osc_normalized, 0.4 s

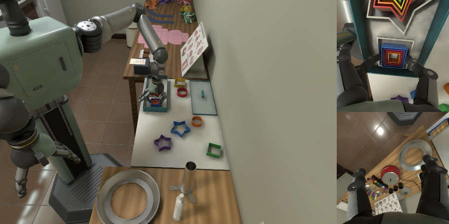R 439 -205 356, 0 0 -100, 0 100 0, 126, tips 0 -75 145, 23 74 147, 0 74 147, -23 74 147. L 242 485 45, -5 -3 -100, 79 61 -5, 52, tips 0 37 145, 23 -93 136, 0 -33 147, -23 -98 134. Base. Camera 860 -241 896, -41 58 -70, 79 61 5

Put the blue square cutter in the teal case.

[0.000, 0.000, 0.000, 0.000, 0.000, 0.000, -1.00, 0.000, 0.000, 0.000, 0.000, 0.000, 0.000, 0.000, 0.000, 0.000, 0.000, 0.000, 0.000, 0.006, 0.001, -0.010, 0.000, 0.000, 0.000, 0.11, 0.000, 0.032, 0.006, 0.000, 0.000, 0.000, 0.000, -0.036, 0.003, 0.000, 0.000, 0.000, 0.000, 0.000, 0.000]
